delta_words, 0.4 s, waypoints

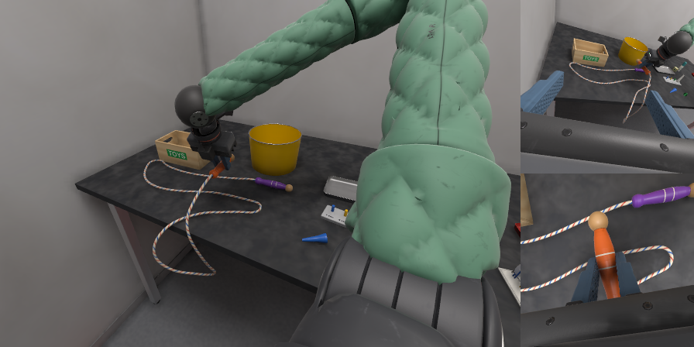R -107 337 582, 14 91 40, 94 0 -33, 23. L -602 149 389, 65 26 72, 76 -12 -64, 110. Camera 458, 0 53 85, 100 -1 0

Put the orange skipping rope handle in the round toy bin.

R right 64 up 66 away 86 tipnear 3 cw 1 tipleft 1 close 23 L away 1
